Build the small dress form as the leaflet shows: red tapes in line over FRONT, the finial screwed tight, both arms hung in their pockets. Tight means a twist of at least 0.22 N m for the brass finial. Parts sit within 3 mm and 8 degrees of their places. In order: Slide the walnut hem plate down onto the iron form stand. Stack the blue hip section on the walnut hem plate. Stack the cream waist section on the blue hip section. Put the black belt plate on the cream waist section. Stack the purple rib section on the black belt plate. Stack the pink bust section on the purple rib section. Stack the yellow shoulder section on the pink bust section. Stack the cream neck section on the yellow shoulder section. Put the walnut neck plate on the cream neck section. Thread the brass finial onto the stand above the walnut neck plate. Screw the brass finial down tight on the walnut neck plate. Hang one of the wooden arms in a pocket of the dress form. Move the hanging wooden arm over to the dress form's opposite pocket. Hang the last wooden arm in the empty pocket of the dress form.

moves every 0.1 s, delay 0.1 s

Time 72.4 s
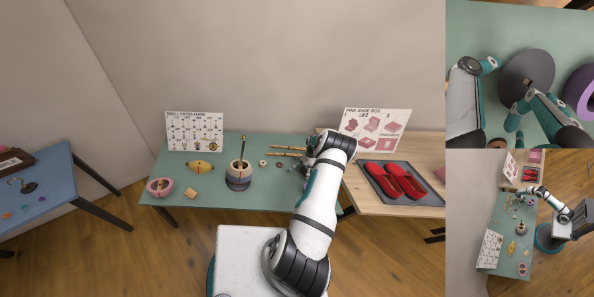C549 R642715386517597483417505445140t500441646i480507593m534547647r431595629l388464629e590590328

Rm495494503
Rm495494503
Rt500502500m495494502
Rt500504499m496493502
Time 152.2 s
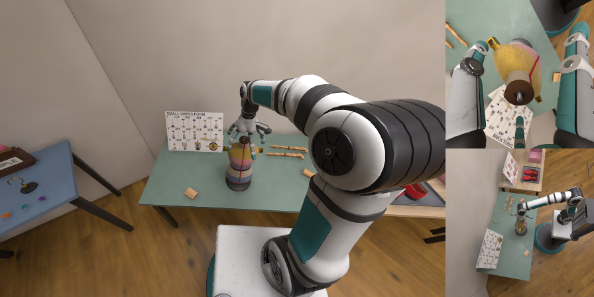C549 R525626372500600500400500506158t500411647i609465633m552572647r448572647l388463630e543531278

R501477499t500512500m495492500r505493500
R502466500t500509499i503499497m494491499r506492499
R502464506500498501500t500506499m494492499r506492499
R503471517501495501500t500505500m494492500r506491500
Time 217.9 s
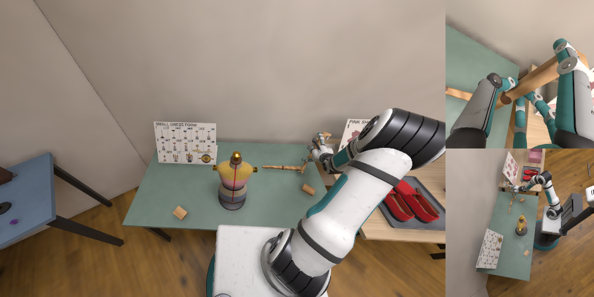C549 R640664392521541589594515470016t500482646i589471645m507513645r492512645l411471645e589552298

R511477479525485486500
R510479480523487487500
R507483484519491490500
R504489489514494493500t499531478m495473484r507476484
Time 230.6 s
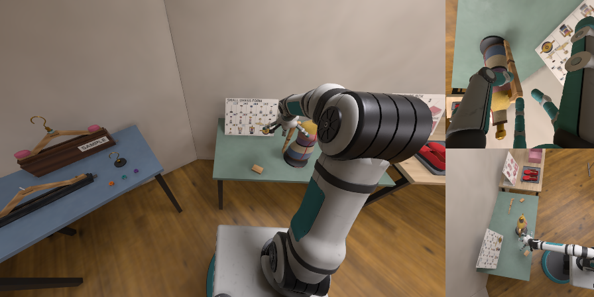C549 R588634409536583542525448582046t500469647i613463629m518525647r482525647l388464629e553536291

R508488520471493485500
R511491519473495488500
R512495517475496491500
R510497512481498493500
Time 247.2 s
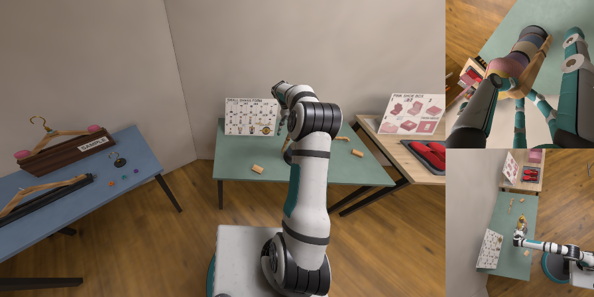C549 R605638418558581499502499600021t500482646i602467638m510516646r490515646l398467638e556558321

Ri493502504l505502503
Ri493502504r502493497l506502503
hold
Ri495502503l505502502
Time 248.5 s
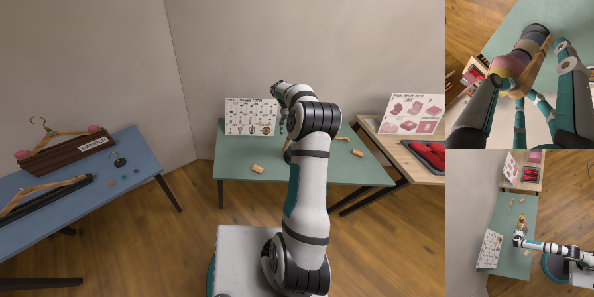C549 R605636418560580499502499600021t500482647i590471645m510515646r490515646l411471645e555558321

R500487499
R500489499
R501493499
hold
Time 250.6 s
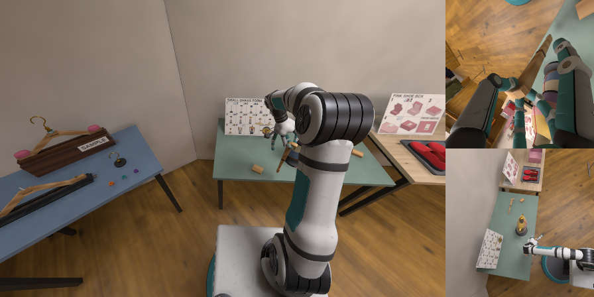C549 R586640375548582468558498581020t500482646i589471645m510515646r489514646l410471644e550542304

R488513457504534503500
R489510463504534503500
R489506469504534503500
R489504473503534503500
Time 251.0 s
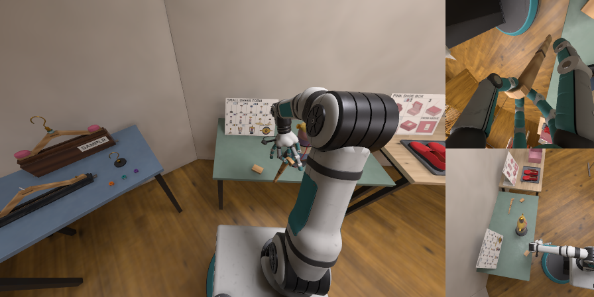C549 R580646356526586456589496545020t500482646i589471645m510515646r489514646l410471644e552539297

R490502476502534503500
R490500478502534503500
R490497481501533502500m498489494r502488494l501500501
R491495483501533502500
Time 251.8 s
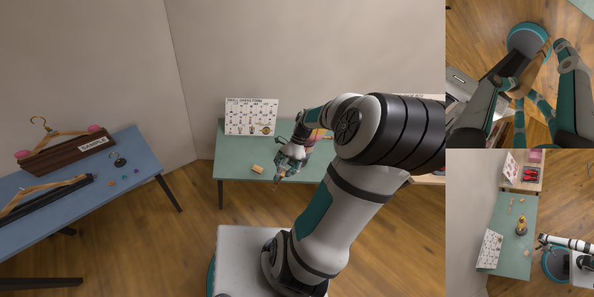C549 R569645340475588459586501449020t500482646i589471645m510514646r489514646l411471645e557534285

R494486489498533503500
R494484491497533503500m499489496
R494482492498533503500
R494481492498532503500
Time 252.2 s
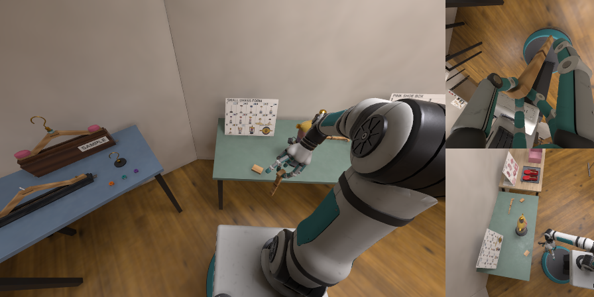C549 R566640336455586475551502414020t500482646i589471645m510514646r489514646l411471645e556531275

R495481492499530503500
R496483494499526502500
R497486496499519501500
R497490497499512501500
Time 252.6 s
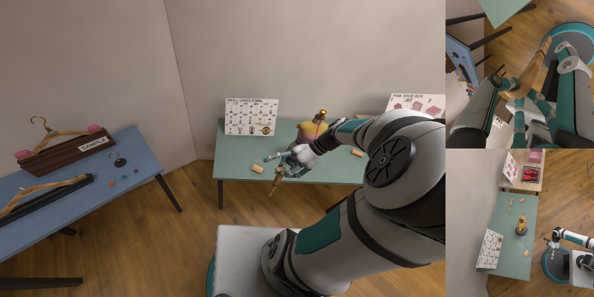C549 R563632334445584496509501400020t500482646i589471645m510514646r489514646l411471645e551529262

R499495498500506501500
hold
hold
hold
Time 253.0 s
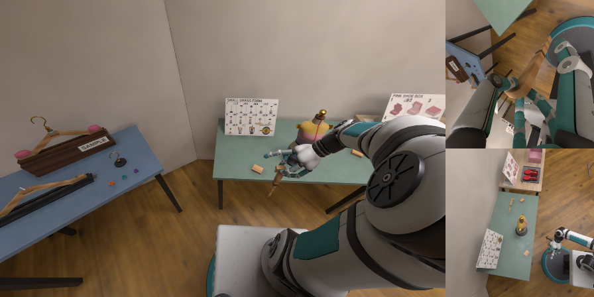C549 R562630334444583502497501400020t500482646i589471645m510514646r489514646l411471645e548528258

hold
R500500500
Rt500516491m499489495r501488495
hold
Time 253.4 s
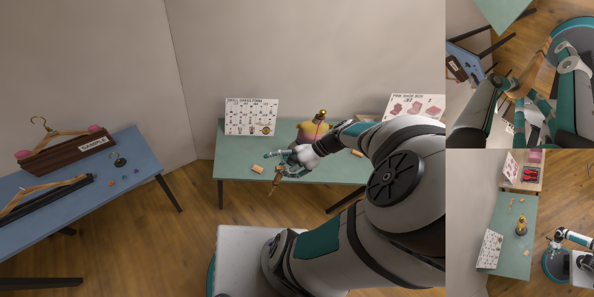C549 R562630334444583502498501400020t500482646i589471645m510514646r489514646l411471645e548528258

hold
B501498500
B504493500
B509486500
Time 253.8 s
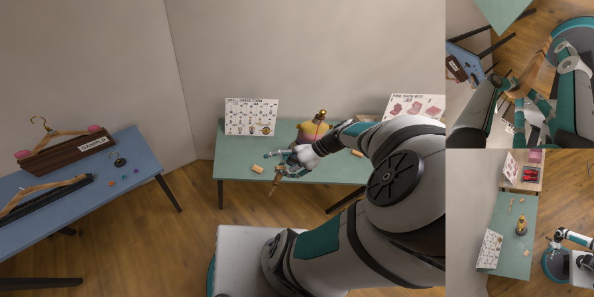C549 R562630334444583502498501400020t500482646i589471645m510514646r489514646l411471645e548528259

B514478500
B519470500
B523463500
B527457500
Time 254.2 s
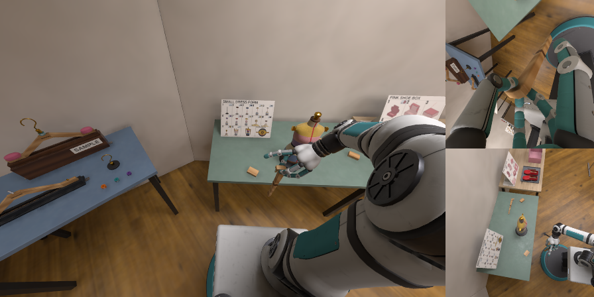C549 R563630334444583502498501400020t500482646i589471645m510514646r489514646l411471645e547528258

B530453500
B533448501
B535445501
B537442500
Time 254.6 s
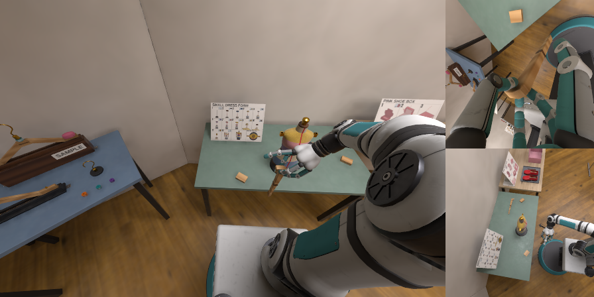C549 R562630334444583502498501400020t500482646i589471645m510514646r489514646l411471645e546528257

B538440500
B538439500
B537440500
B537442500
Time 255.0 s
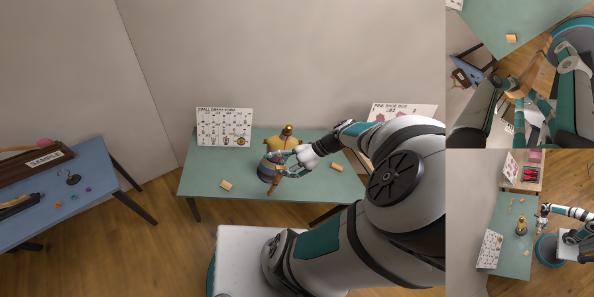C549 R562630334444583502498501400020t500482646i589471645m510514646r489514646l411471645e548528258

B535445500
B533448500
B530452500
B527457501
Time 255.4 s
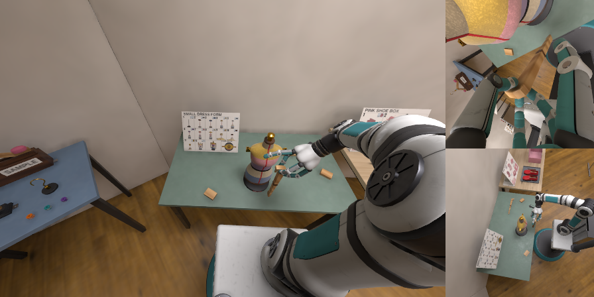C549 R562630334444583502498501400020t500482646i589471645m510514646r489514646l411471645e545528257

B523463501
B519470500
B514478500
B509485500
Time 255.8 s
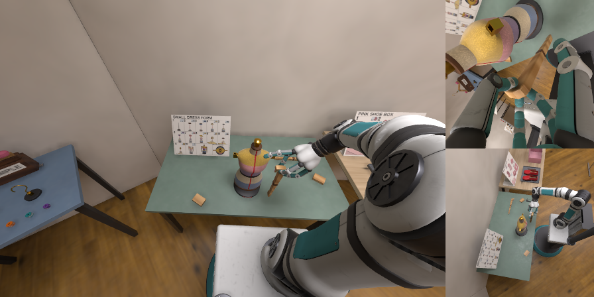C549 R562630334444583502498501400020t500482646i589471645m510514646r489514646l411471645e546528257

B505493500
hold
hold
hold
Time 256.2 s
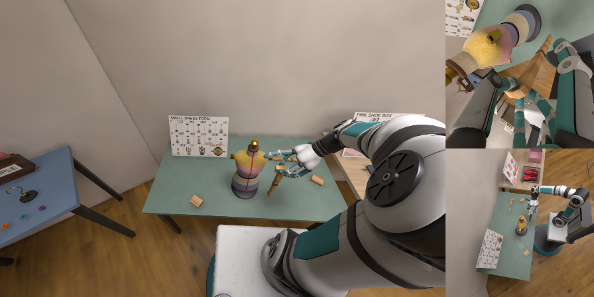C549 R562630334444583502498501400020t500482646i589471645m510514646r489514646l411471645e548528258

hold
hold
Rm500489495r500488495
hold
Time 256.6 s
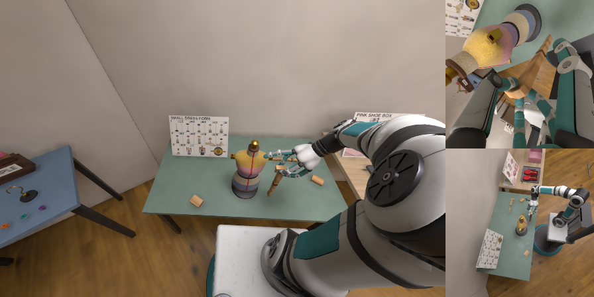C549 R562630334444583502498501400020t500482646i589471645m510514646r489514646l411471645e548528258

hold
R504498506500501500500
R508497514500503500500
R512497526500504499500
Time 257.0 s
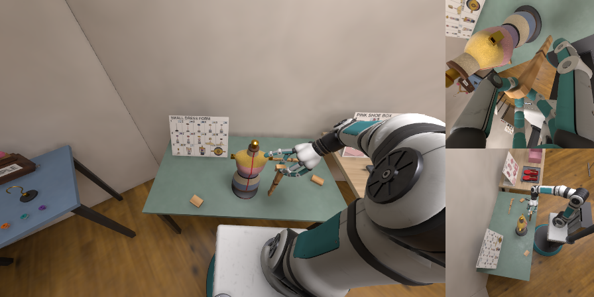C549 R563629336444583503497501400020t500482646i589471645m510514646r489514646l411471645e549528259

R512497535501504499500
R505499539501501499500
R498501538501498499500
R494502529
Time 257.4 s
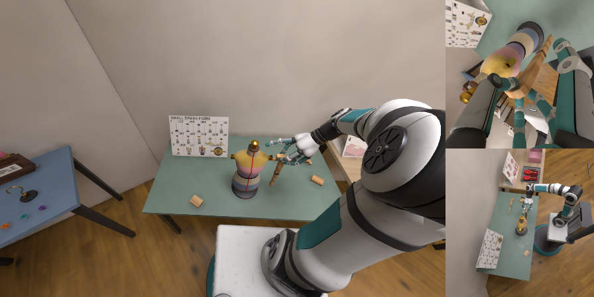C549 R566629351446584504494501400020t500482646i589471645m510514646r489514646l411471645e554529268

R494501518501498500500
R496500508501498500500
R499499503
hold
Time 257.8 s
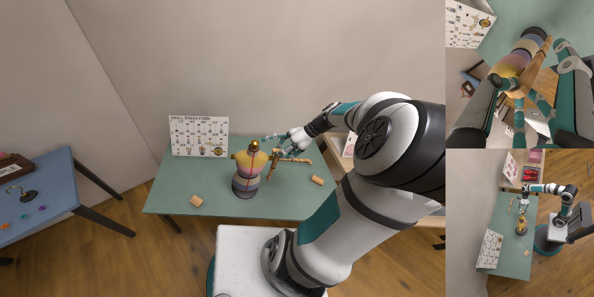C549 R564630358446584503497502400020t500482646i589471645m510514646r489514646l411471645e557531275

hold
hold
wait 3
R500504498t499517490m501489495r501489495
R500508498
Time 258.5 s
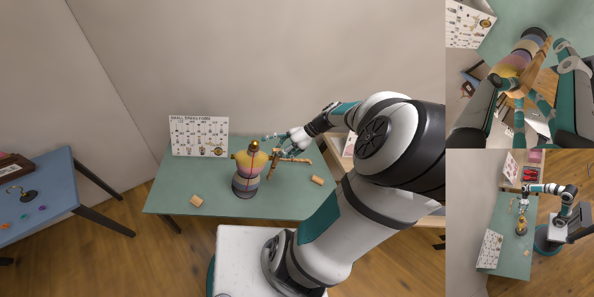C549 R564630358446584503497502400020t500482646i589471645m510514646r489514646l411471645e557531275

R500509499
R500507499
R500506499
R501506499
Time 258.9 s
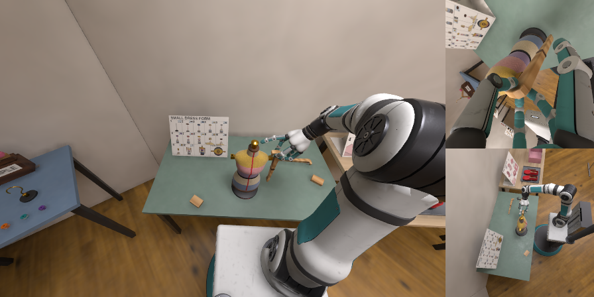C549 R564634358446584503497502400020t500482646i589471645m511514646r489514646l411471645e557531277

R501507499
R500508498
R500508498
R500507499
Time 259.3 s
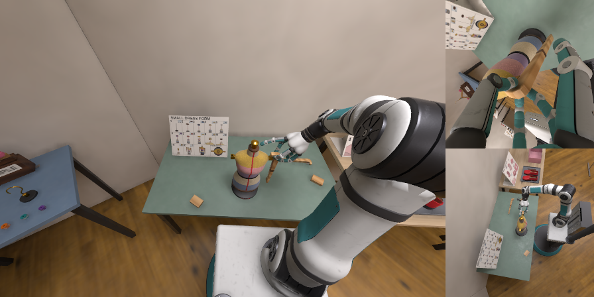C549 R564637358446584503497502400020t500482646i589471645m511514646r489514646l411471645e558532278

R501504499
hold
hold
Rt499513493m499493498r502493497
Rt500504498m500497499r500497499
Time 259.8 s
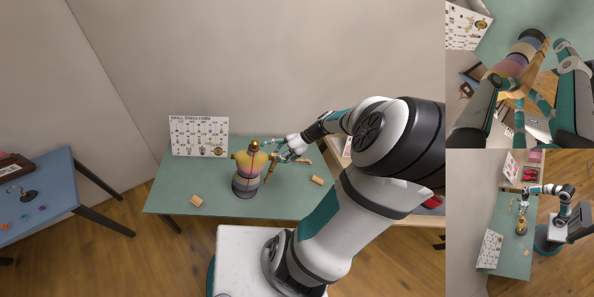C549 R564639358446584503497502400020t500482646i589471645m511514646r489514646l411471645e559532279

Rt500499500m501500500r499500500
hold
Rm501501500r499501500
R500500499t500500499m501501500
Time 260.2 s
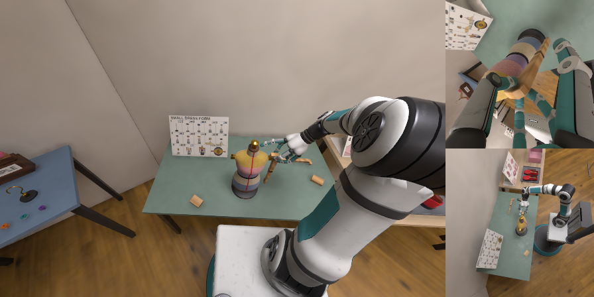C549 R564639358446584503497502400024t500480647i589471645m511516646r488516646l411471645e559532279

Rt500497500m503502500r498502500
Rt500493500i508498496m505506500r496506500l492497496
Rt500491500i513496493m506507500r495508500l485495492
R500499499t500494500i513496492r496506500l482494488
Ri513496491l486496489
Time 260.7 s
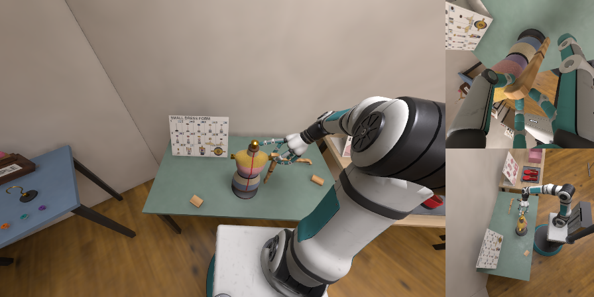C549 R564639358446584503497502400038t500472647i598468640m516522646r484521646l400467640e559532279

Ri511497492l492498493
Ri509497493l492497493
Ri506498495
Rl494498494
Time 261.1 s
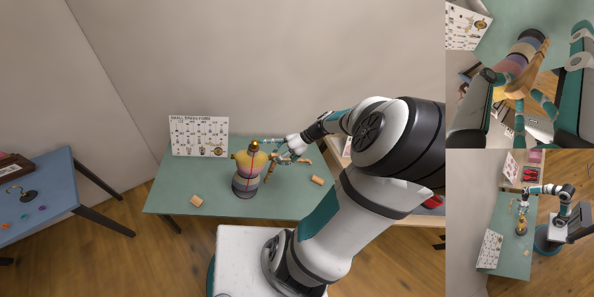C549 R564639358446584503497502400043t500471647i610464631m517524646r483523646l391465633e559532279

Rl498499498
Rl498500498
R501498499
R505492499
R510485499l497499497
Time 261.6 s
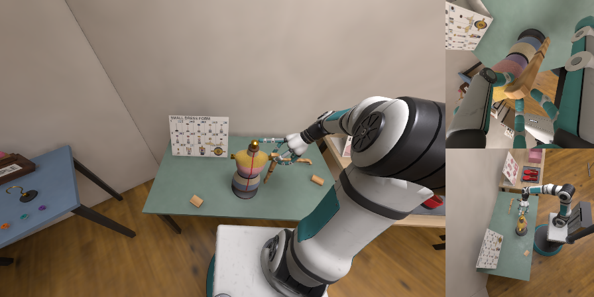C549 R564638358446584503497502400043t500471647i613463629m517524646r483523646l389464631e559532279

R517477499
R523474500499500500500
R529484506498500498500l498499498
R533500513496500496500
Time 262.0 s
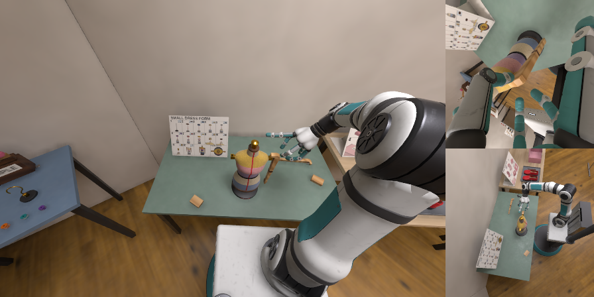C549 R574629359447585502497501400043t500471647i613463629m518524646r483523646l388464630e560532279

R535517521495500494500
R536529526495500493500l500500499
R535536528496500493500
R534539528497500492500
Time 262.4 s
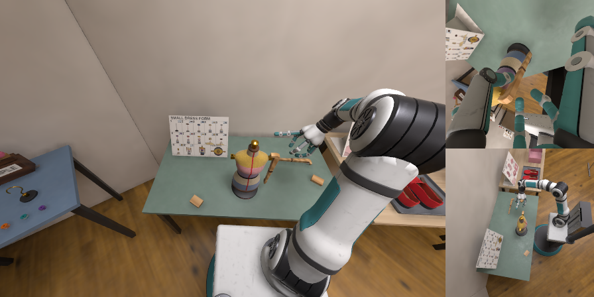C549 R587638368454589497497494400043t500471647i613463629m518524646r483523646l388464630e567537289

R532541528497500492500l498499498
R530542528498500491500l498499498
R529543529499500491500
R529543529500500491500l496499496
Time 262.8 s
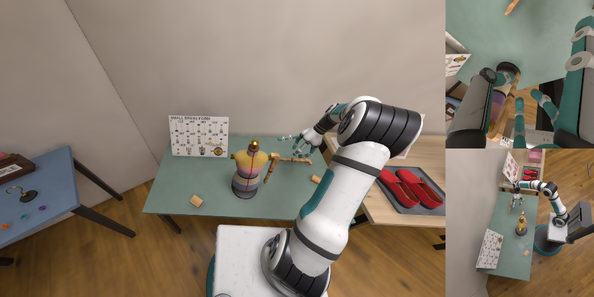C549 R601656380464593492496490401043t500471647i613463629m518524646r483523646l390464632e576549305

R529544528500499490500
R528544528501499490500
R527544528502500490500
R527543528503500489500
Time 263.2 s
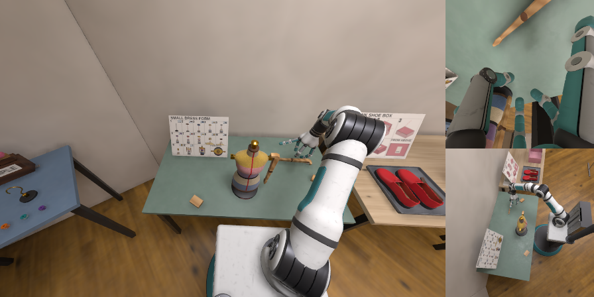C549 R614675392476597491496490401043t500471647i613463629m518524646r483523646l389464631e583565318

R528543528504499489500
R527543528504499489500
R525540525504500490500
R521534521505500491500
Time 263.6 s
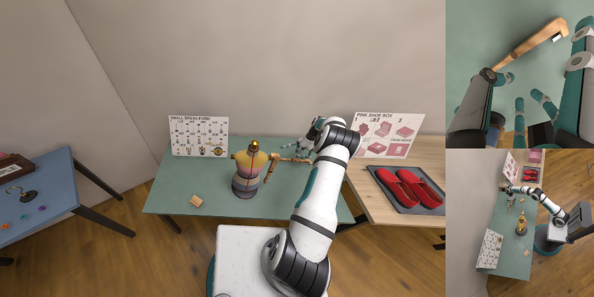C549 R626693404490599495495494400043t500471647i613463629m518524646r483523646l389464631e587583327

R515524515504499493500
R509516510503499495500
R504508506
hold
